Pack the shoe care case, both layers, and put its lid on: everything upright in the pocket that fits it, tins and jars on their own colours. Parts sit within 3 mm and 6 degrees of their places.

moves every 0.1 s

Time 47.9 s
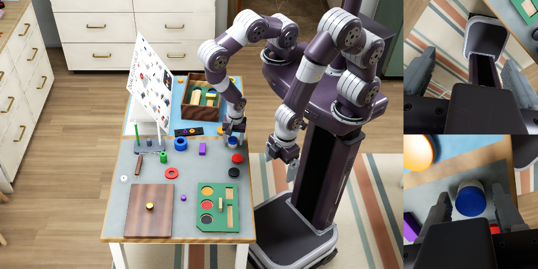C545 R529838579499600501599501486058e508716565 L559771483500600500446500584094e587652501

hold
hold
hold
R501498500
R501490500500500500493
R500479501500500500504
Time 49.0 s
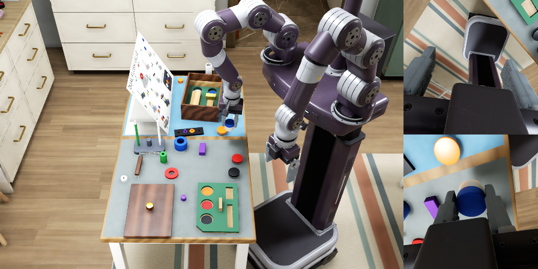C545 R524816587499600501599501486039e504693579 L559771483500600500446500584094e587652501

R475476543
R474484547
R474490548
R475494550500500500500
R478497552
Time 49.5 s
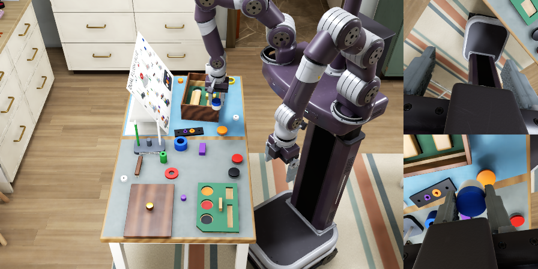C545 R511808611500600501599500486039e504682611 L559771483500600500446500584094e587652501

R482499554501499499500
R485500555
R490502555
R495503553
R500504540
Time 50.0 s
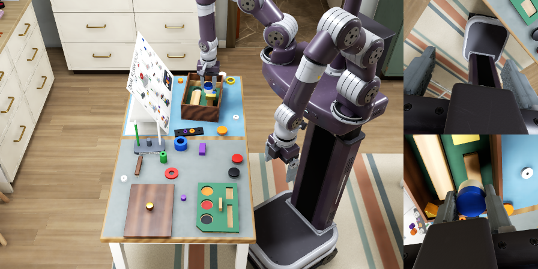C545 R503808639501600501599499487039e509682636 L559771483500600500446500584094e587652501

R503504525
R504504516
R504503514
R504503515500500499500
R505503516
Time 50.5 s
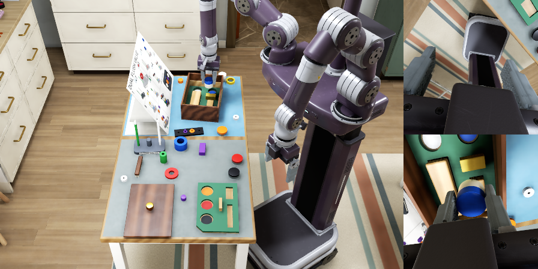C545 R504810650500600501599500487039e510684645 L559771483500600500446500584094e587652501

R506503515501500498500
R507505514501500498500e499502507 Le500500500
R507507514500500498500e505508510
R508509514499500499500
R507507515
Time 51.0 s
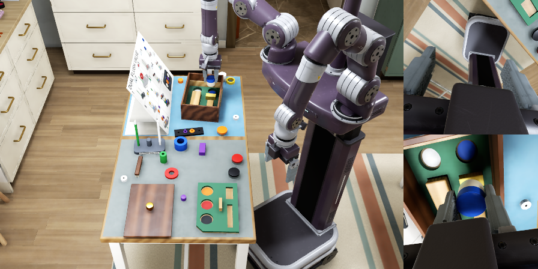C545 R506814657501600501599499487039e512688651 L559771483500600500446500584094e587653501

R507508514499500499500
R506512514499500499500
R505520516e502509508 Le500500500
R505526514499500500500e507528512
R504522510
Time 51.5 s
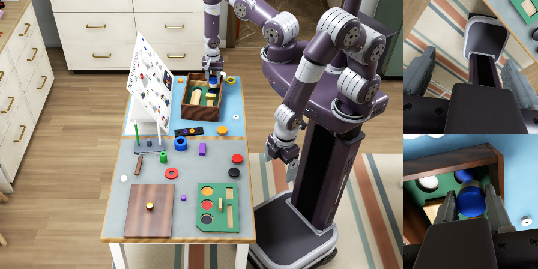C545 R509823665501600501599499487039e515697658 L559771483500600500446500584094e587652501

R502515505
R501508501
R501505499
hold
hold
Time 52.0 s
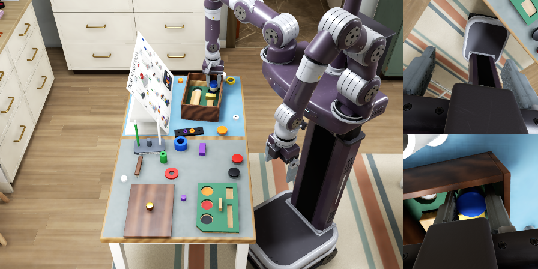C545 R509828667501600501599499487039e515703660 L559771483500600500446500584094e587653501

hold
hold
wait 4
R498501500
R495503499499500500500
R496503499 Le501501500
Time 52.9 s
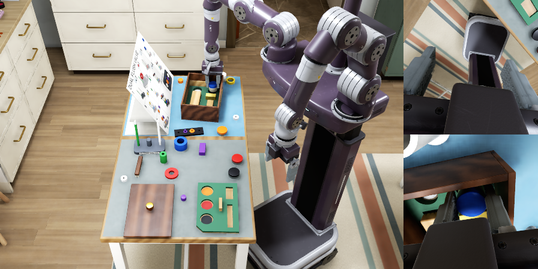C545 R508829667501600501599499487039e514703659 L559770483500600500446500584094e587652501

R497501500
hold
R501498500499500501500
hold
hold
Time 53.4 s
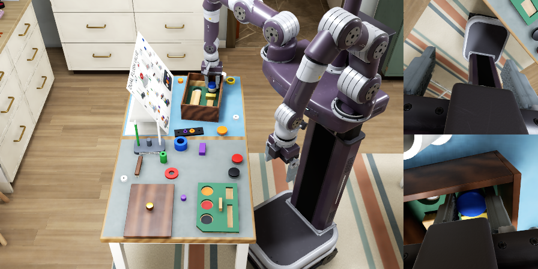C545 R507830667500600501599500487039e514704660 L559771483500600500446500584094e588653501

hold
R501499500499500499500
hold
hold
hold
hold
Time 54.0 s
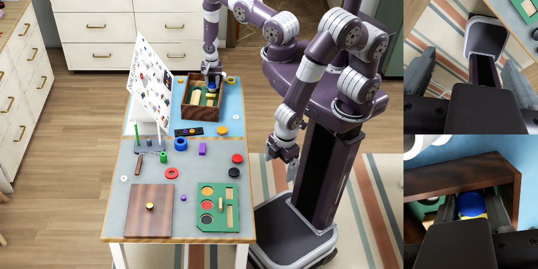C545 R507830667501600501599499487039e514704659 L559771483500600500446500584094e587653501

R500486499
R500475499
R501479499
R502491498
hold
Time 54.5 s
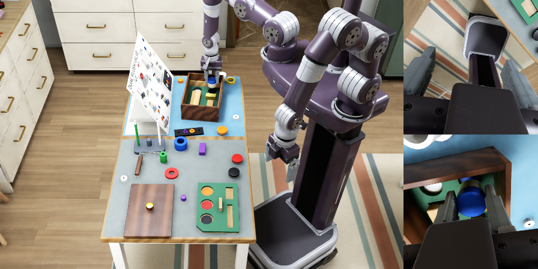C545 R507823667501600501599499487039e515698659 L559771483500600500446500584094e587653501

hold
R501499500
R501498500500500500500
hold
R501499500
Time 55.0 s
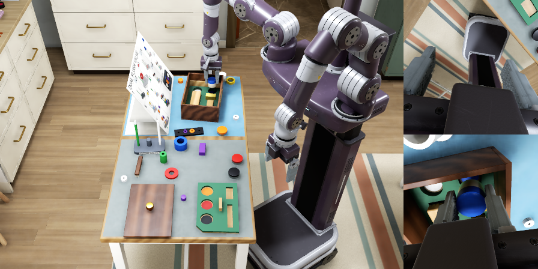C545 R507823667502600501599498487039e515697659 L559771483500600500446500584094e588653501

R502502501501500500500
R502504502502500501500
R500504503503500502500
R501504501503500502500
R502504500503500502500
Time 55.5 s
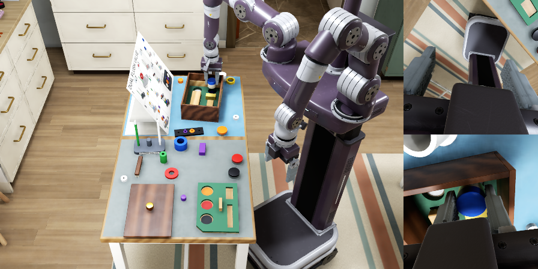C545 R507826668499600502599501487039e515700659 L559771483500600500446500584094e588653502

R503504499504500502500e510507489 Le497497499
R503503499504500502500
R503503497504500502500
R503504497502500502500
R504506498501500502500
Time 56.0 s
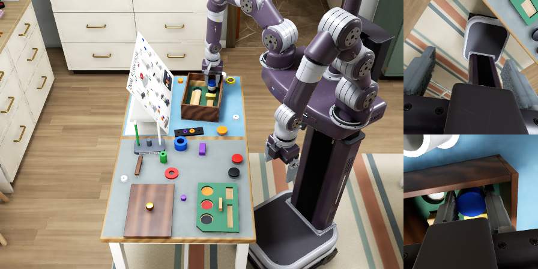C545 R507828668496600507599505487039e519703654 L559771483500600500446500584094e587652501

R503506500501500502500
R502505500502500502500
R502505500
R502504499501500501500
R501503499
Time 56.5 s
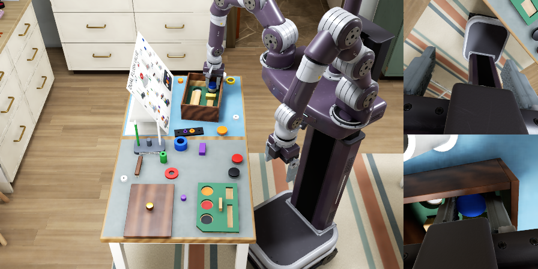C545 R508831668493599509599508488039e523707651 L559771483500600500446500584094e587653501

R501502499
R503501498
R504500497
R504501497
R503502498499500499500
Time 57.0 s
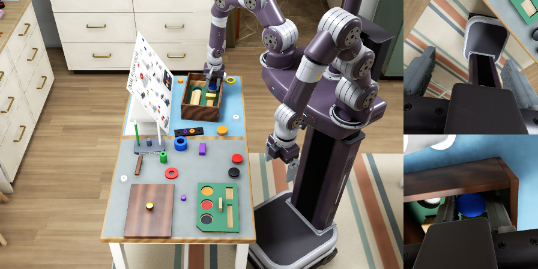C545 R508832667493599509599508488039e524708650 L559771483500600500446500584094e587653501

R502503500498500498500
R501505502497500497500
R500505503497500497500
R501504502497500497500
R501504502
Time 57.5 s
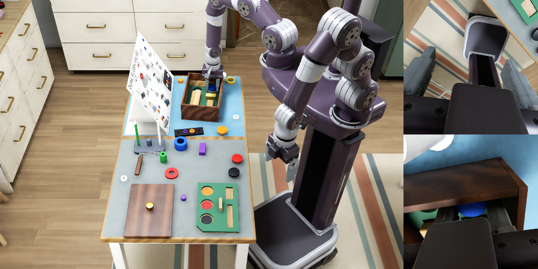C545 R508835668497600503599503487039e518709657 L559771483500600500446500584094e587653501

R502503501
R502501501500500500500
hold
hold
hold
R501499500500500500500
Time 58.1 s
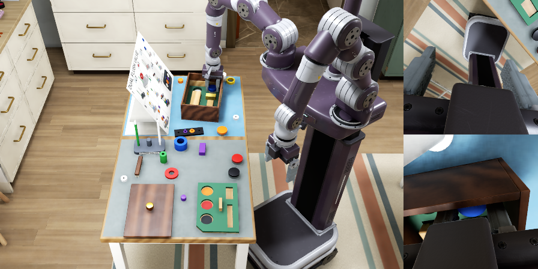C545 R508835668497600503599503487039e517710658 L559771483500600500446500584094e587653501

hold
hold
hold
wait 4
R501499499
R501499499500500500510
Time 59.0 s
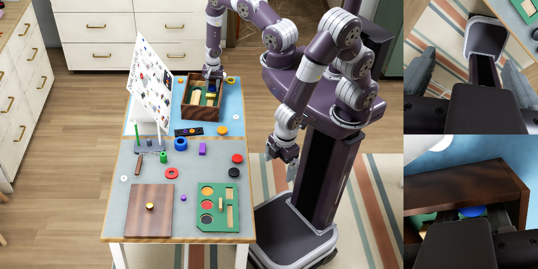C545 R508835668497600503599503487039e517710658 L559771483500600500446500584094e587653501

R501499499500500500506
hold
hold
hold
hold
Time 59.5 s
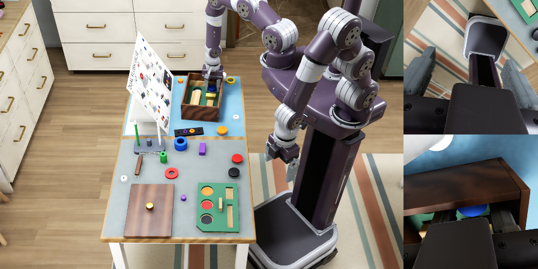C545 R507835668497600502599503487045e517710658 L559771483500600500446500584094e587653501

hold
R501499500
hold
R501499500501500500500
R501499500
R501499501501500500500
R501499501
hold
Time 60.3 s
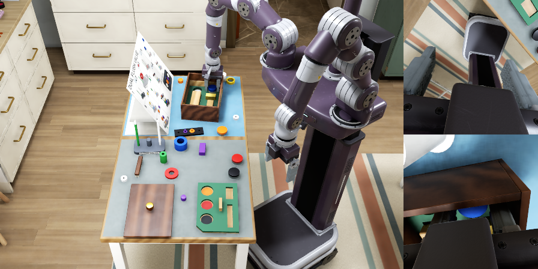C545 R507835668497600504599503487045e517710657 L559771483500600500446500584094e587653501

R500499500500500501500e498500502
Re499500500
R500499499501500501500e498500501
R499499500e499500500
Re498500502
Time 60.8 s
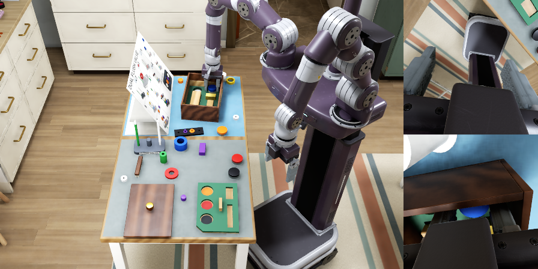C545 R507835668497600503599503487045e517710657 L559771483500600500446500584094e587652501

R500499499500500501500e501500500
R499499499e498500503
R499499499500500501500e497499504 Le500500501
Re496499505
R500491499e498492504
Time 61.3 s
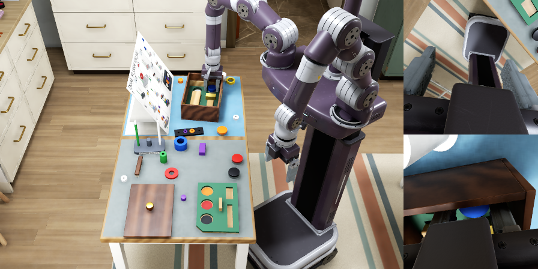C545 R508835667498600503599503487045e517710658 L559771483500600500446500584094e587653501

R500479500e498480503 Le501499500
R500473500e500474501
R501471499e502472500 Le506504503
R500466500499499501500e504468498
R502465498499498500500
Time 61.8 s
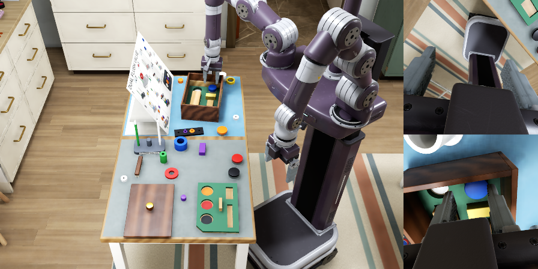C545 R507822667497600503599503488045e517697657 L559771483500600500446500584094e587653501

R502453504500497500500
R507451508499496499500
R514456513499495498500
R525470518500495497513
R539486521500494498500
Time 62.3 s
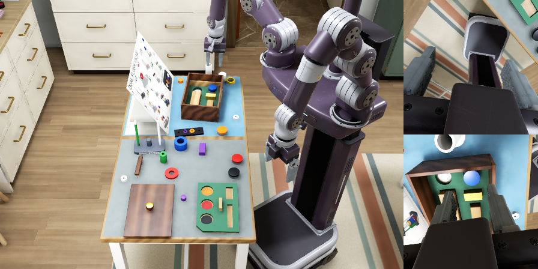C545 R513801673498600503600502495052e527678655 L559771483500600500446500584094e587652501

R543501525499493498500
R535513528499493498500
R519523532499493498500
R501532533499494499500
R489538529500495499500
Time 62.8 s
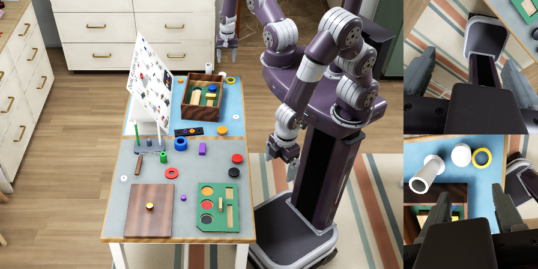C545 R525808688500600500600500507058e536686667 L560771483500600500446500584094e587652501

R487540521500496499500
R491535512501497500500
R497526505501497501500
R500517501
R501510499
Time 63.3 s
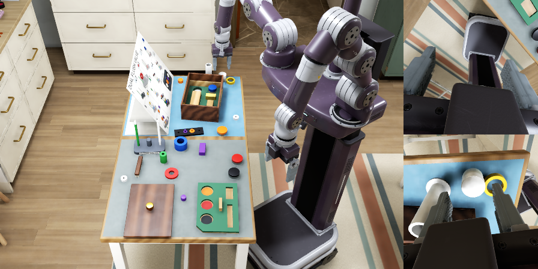C545 R521824695501600501599499513058e533703672 L559771483500600500446500584094e587652501

R500506499
R500502499
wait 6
R501499499
hold
hold
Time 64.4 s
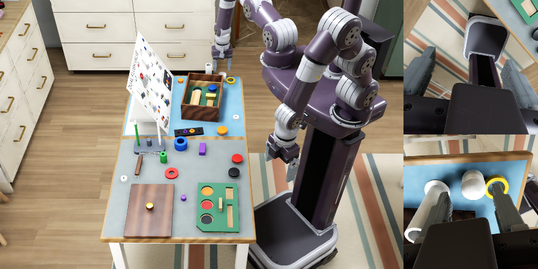C545 R521826695501600501599499513058e533704672 L559771483500600500446500584094e587652501

R502505498
R503512497499500499500
R504517497
R503518498500500500500
R502515499
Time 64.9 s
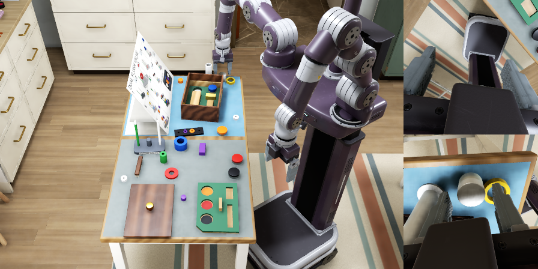C545 R522833694502600500599498513058e533710673 L559771483500600500446500584094e587652501

R501510499
R501506499
R501503499
hold
hold
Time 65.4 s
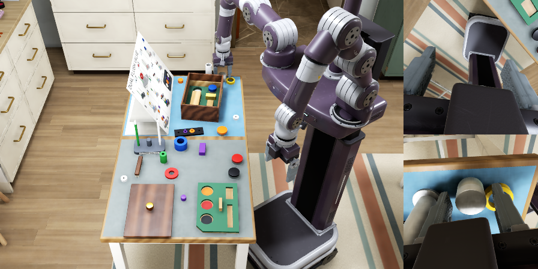C545 R522836694501600500599499513058e532714673 L559771483500600500446500584094e587652501

R501499500500500500474
hold
hold
R500499499
R500498499
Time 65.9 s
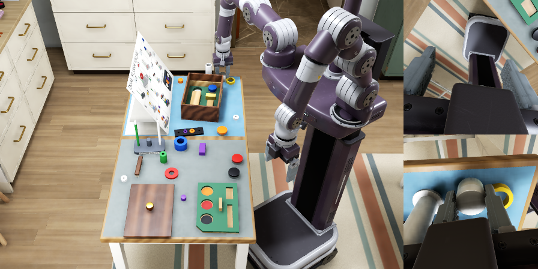C545 R522836694501600500599499513039e533714673 L559771483500600500446500584094e587652501

R500489499
R501478500500500500504
R500463500500501500500
R500452499500502500500
R497446497500502500500
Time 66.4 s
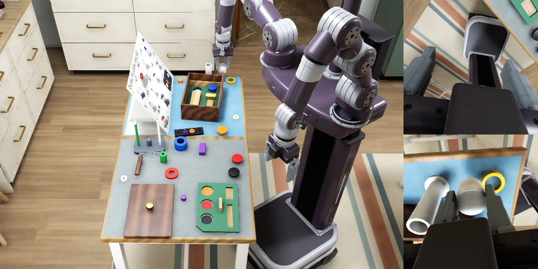C545 R522820694501600501599499511039e533701671 L559771483500600500446500584094e587652501

R495444494500503500500
R491445488499504500500
R487449480499505500500
R484463468499505500500
R481477457500506500500
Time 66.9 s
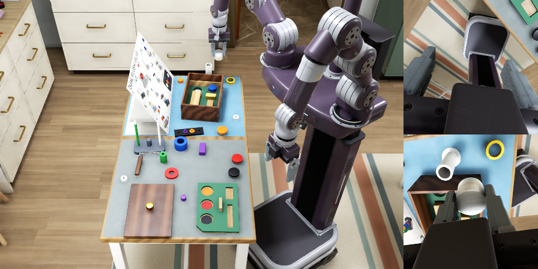C545 R516796683501600501600499503039e533678660 L559771483500600500446500584094e587652501

R476494453500506500500
R471507456499507500500
R466521468499507500500
R463532482499506501500
R465541495500505501500
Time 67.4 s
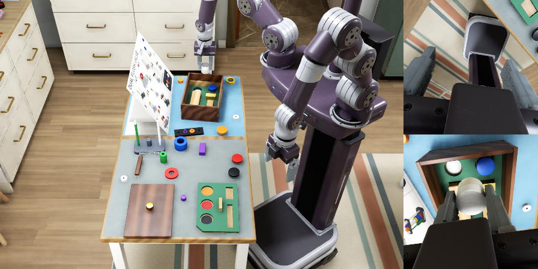C545 R499805667502600500600498492039e519682650 L559771483500600500446500584094e587652501

R471545502500504501500
R481543503500503501500
R490538502
R496529501501502501500
R499520500
